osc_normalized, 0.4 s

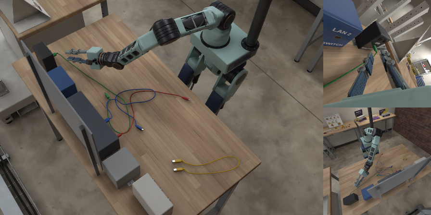R 641 -389 93, 53 -81 -27, -12 -38 92, 26. Base. Camera 1011 785 1451, -34 -41 -85, -79 61 3

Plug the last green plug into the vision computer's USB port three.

[-0.098, 0.298, 0.059, 0.561, -0.209, -0.189, 0.62, 0.000, 0.000, 0.000]
